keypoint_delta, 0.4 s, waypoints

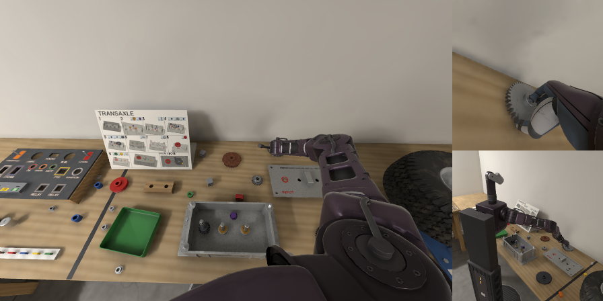R 274 656 537, 7 99 11, 51 -13 85, 19, tips 13 20 104, 12 66 105, 5 37 56, -8 34 50, -18 33 45. Base. Head -20 50. Camera 671, 0 77 64, 100 0 0

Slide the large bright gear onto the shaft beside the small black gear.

R499486500509498514494502489t505540479i508452475m500501497r500501497l500501499
